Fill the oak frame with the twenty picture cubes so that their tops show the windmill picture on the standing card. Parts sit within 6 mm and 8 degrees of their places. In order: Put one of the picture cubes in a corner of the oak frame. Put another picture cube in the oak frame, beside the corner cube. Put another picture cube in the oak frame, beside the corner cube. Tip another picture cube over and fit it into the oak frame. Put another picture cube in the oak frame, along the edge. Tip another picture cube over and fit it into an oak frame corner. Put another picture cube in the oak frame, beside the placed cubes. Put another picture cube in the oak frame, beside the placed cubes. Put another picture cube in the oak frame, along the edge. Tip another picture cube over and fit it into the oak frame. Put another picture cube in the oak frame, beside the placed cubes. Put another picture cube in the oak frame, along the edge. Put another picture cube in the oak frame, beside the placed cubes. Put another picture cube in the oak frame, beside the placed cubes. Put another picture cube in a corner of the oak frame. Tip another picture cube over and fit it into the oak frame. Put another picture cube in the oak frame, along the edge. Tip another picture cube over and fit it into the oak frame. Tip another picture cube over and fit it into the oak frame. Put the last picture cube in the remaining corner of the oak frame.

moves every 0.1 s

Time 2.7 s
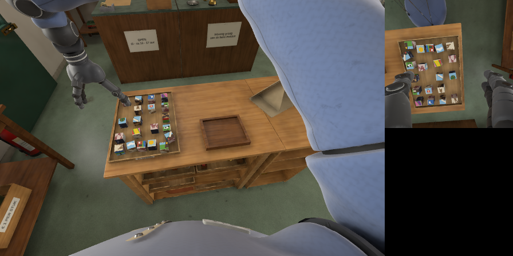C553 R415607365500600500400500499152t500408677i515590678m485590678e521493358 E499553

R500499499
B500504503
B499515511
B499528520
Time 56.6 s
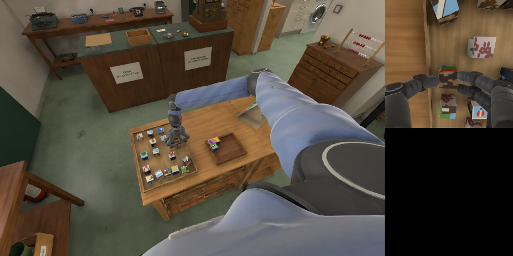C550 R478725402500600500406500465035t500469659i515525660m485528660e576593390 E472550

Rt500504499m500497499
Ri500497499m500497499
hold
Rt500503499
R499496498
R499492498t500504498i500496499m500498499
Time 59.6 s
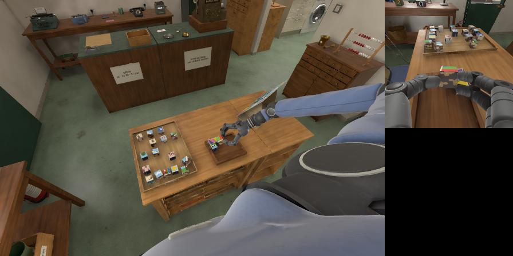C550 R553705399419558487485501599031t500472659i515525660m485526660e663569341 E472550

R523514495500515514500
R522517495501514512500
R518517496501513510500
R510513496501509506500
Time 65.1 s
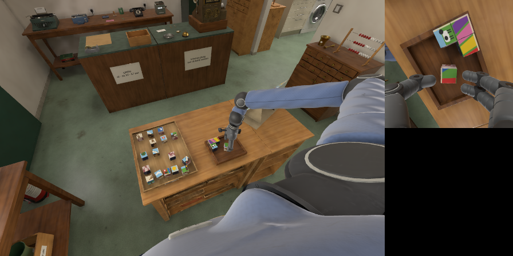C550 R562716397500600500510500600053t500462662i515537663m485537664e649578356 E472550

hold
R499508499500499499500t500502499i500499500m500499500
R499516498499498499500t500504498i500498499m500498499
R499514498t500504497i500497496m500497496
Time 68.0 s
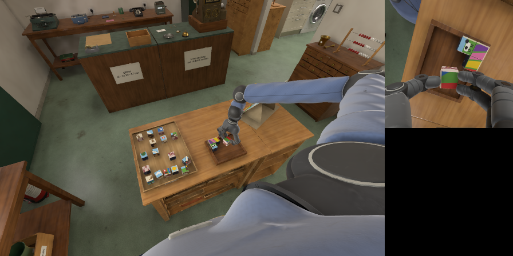C550 R560709400500600500435500576032t500472659i515527660m485527660e648576357 E472550

R497498505500456500500
R497498505500456500500
R497498506501456500500
R496498505501456500500
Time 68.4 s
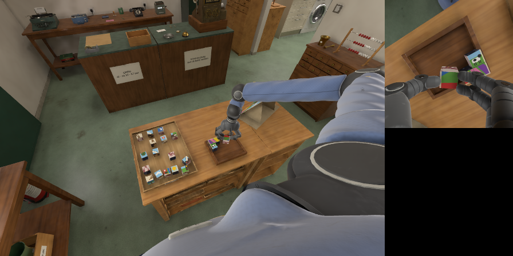C550 R559709404500600500400500509032t500472659i515526660m485526660e646575359 E472550

R496499505500456499500
R497499505500456499500e494498506
R497498505500455500500
R496497505501456500500
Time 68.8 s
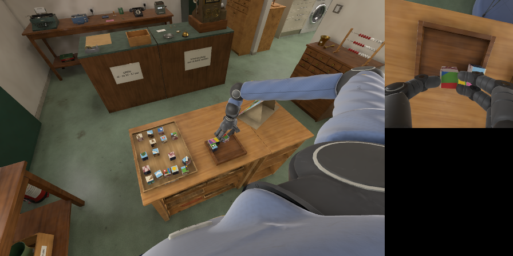C550 R558709406500600500418500443032t500472659i515526660m485526660e644575361 E472550

R497499504501456500500
R497498505500456500500
R497498505500456499500
R496498505500456499500e495497506
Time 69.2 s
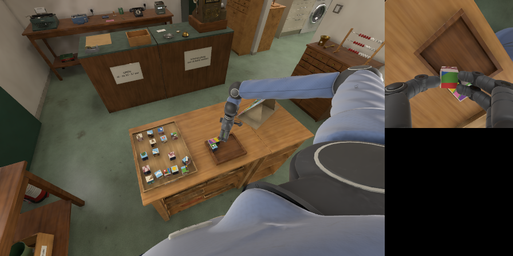C550 R556709409500600500472500404032t500472659i515526660m485526660e642575363 E472550

R496498505500457500500e495495506
R497498505500461500500
R497499503501467500500
R498500502501476500500
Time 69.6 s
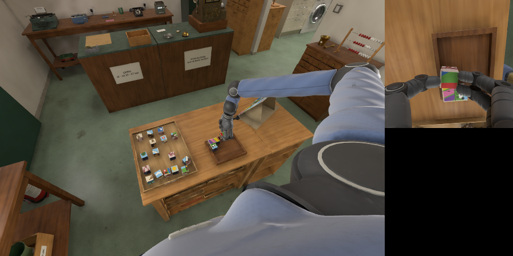C550 R555709411500600500527500404032t500472659i515526660m485526660e640573365 E472550

R499501501500485500500
R499501500500492500500
hold
R500499498
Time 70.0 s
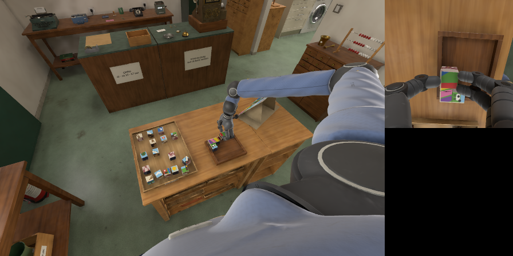C550 R555710412500600500538500407032t500472659i515526660m485526660e640574365 E472550

hold
hold
hold
R500502500499499500500t500507497i500495499
R500507501
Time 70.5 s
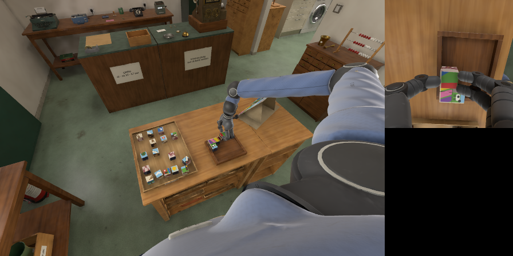C550 R555711412500600500538500407032t500472659i515526660m485526660e639574366 E472550

R499512500
R499515499
R499514499
R499512499
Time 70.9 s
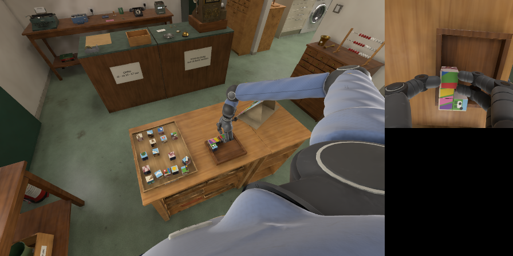C550 R555718412500600499538499408032t500472659i515527661m485527660e637577366 E472550

R499510499
R499508499
R497504500
hold
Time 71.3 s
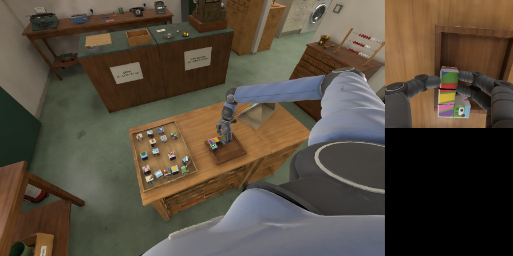C550 R555722413500600499538499408032t500472659i515527661m485527660e636579367 E472550

R497499499
R498499499
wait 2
Rt500504498i500498499m500497498
Rt500499500i500499500m500499500
Rt500498500i500502500m500502500
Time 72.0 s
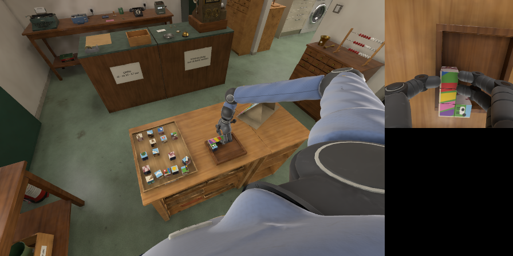C550 R554722413500600499538499408032t500472659i515527660m485527660e635579367 E472550

Rt500497500i500503500m500503500
Rt500496500i500505500m500505500
Rt500495500i500505500m500505500
hold
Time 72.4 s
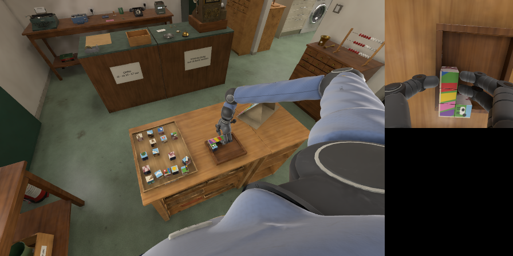C550 R554722413500600499538499408041t500467659i515531661m485531660e635579367 E472550

hold
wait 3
R500497499
R500495499
R499491499
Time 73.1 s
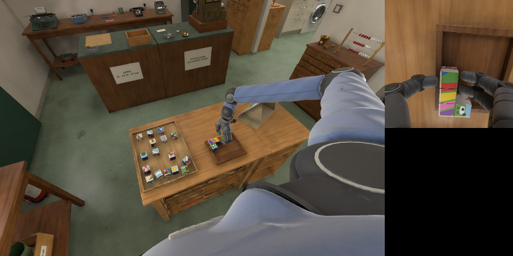C550 R554721413500600499538499408044t500466659i515533661m485533660e636579367 E472550

R498485499
R497477499
R490477500
R479483502e488497510
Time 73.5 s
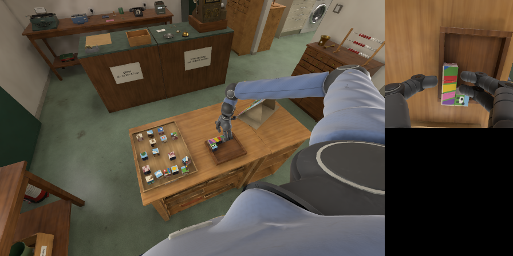C550 R552714413500600500538500408044t500466659i515533661m485533660e637576367 E472550

R466490505500501500500
R453495508
R445499509500502499500
R440499510
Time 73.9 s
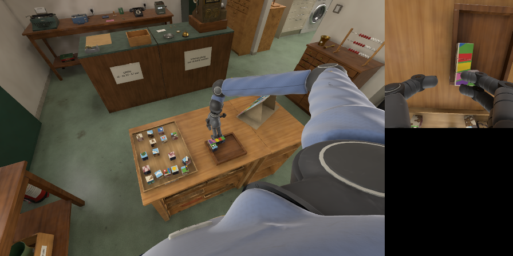C550 R533712417500600500536500407044t500466659i515533661m485533660e623580376 E472550

R438498510500502500500
R438498510e447511523
R438498510501502500500
R438498511501502500500
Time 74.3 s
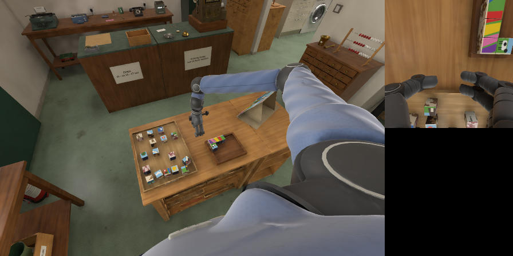C550 R505711422500600499534500406044t500466659i515533661m485533660e600585386 E472550

R439498510
R438498510501502500500
R437498510
R438499510501502499500
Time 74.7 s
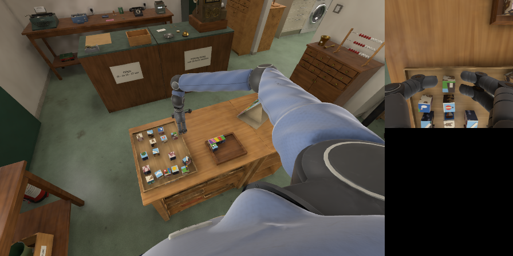C550 R478711427499600499531499405044t500466659i515533661m485533660e574589391 E472550

R440501510
R441505510501501500500
R448509508501502500500
R458513506
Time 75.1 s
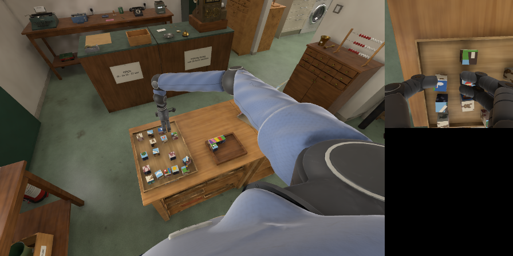C550 R453714431501600499528498404044t500466659i515533661m485533660e547592392 E472550

R471512504502501501500
R484508502
R494504501
hold
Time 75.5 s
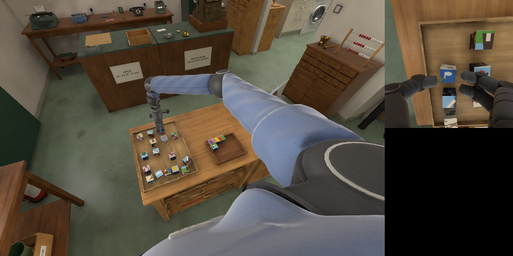C550 R444719433500600500528500404044t500466659i515533661m485533660e537595390 E472550

R499499498
R499499498
hold
hold
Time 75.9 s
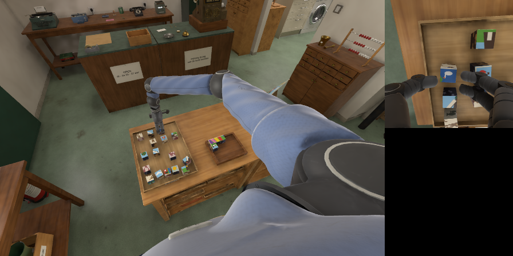C550 R444719433500600500528500404044t500466659i515533661m485533660e537595390 E472550

hold
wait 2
R501498499
hold
hold
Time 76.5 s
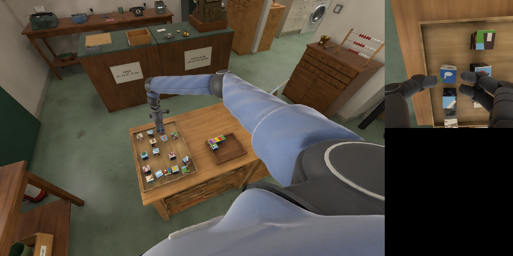C550 R444719433500600500528500404044t500466659i515533661m485533660e537595390 E472550

hold
R501507499
R501514500
R501513500
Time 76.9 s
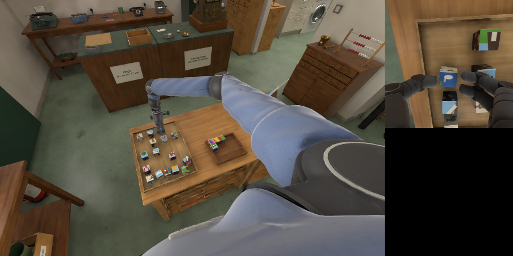C550 R445723434500600500528500404044t500466659i515533661m485533660e536597390 E472550

R500506499
R500501499
R500499499
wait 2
Rt500501500i500495500m500495500
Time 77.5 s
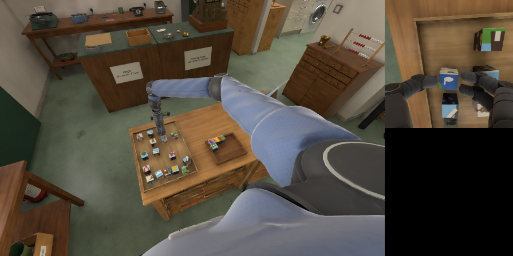C550 R445725434500600500528500404044t500466659i515533661m485533660e536598389 E472550

Rt500509500i500488500m500488500
hold
Rt500506500i500494500m500494500
Rt500500498i500499498m500499498
